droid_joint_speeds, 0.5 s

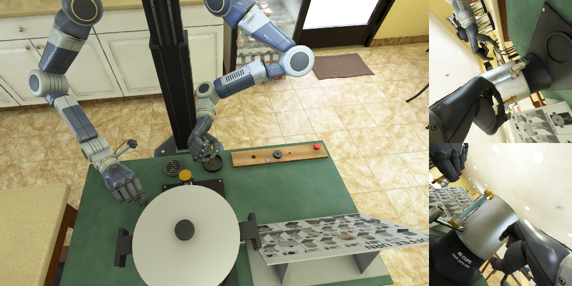R joints 63 43 -108 80 27 19 5, 569 -81 186, 68 41 -61, 40 50 77, 27, tips 15 18 124, 15 76 125, 6 43 74, -10 40 66, -22 39 60. L joints 52 58 -137 112 134 72 -149, 470 130 217, 85 45 -29, -48 88 -5, 0, tips 18 -37 106, 19 -52 108, 6 -45 65, -10 -42 57, -22 -41 52. Torso joints 650. Base. Camera 830 113 807, -59 4 -81, 10 100 -2

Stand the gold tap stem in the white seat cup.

[0.00, 0.00, 0.00, 0.00, 0.00, 0.00, 0.00, 0.72, 0.000, 0.000, 0.000, 0.000, 0.000, 0.000, 0.000, 0.000, 0.000, 0.000, 0.000, 0.000, 0.000, 0.000, 0.000, -0.42, -0.30, 0.28, -0.30, -0.09, 0.14, -0.24, 1.00, 0.000, 0.000, 0.000, 0.000, 0.000, 0.000, 0.000, 0.000, 0.000, 0.000, 0.000, 0.000, 0.000, 0.000, 0.000, 0.000, 0.000, 0.000, 0.000]
